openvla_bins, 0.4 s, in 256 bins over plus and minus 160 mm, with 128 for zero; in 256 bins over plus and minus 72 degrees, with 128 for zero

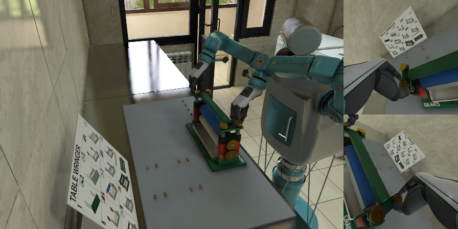R 119 -110 1185, 2 86 50, -77 33 -54, 11, tips 14 29 124, 15 67 125, 7 43 65. L 251 25 945, 3 87 50, 78 -34 54, 12, tips 17 -28 124, 15 -66 125, 6 -44 65. Base. Camera 713, -2 -87 -50

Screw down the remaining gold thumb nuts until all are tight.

128 128 128 129 172 153 0 129 128 128 128 128 128 128 129 127 128 128 128 129 171 153 0 128 128 128 128 128 128 128 127 127 128 128 128
